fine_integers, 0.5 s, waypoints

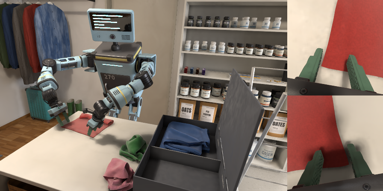R 542 -165 839, -2 44 -90, 99 -12 -8, 44. L 568 60 835, -13 -43 -89, -99 12 8, 44. Base. Camera 1453 667 1467, -90 -28 -35, -31 95 4
54234,-16547,83930,-20818,-18084,-4005,4358,56799,6003,83451,18283,-20190,3390,4384,0,0,0

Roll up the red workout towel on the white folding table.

54200,-16653,81913,-20842,-18097,-4005,4358,56804,5991,82579,18293,-20202,3406,4384,0,-6,0
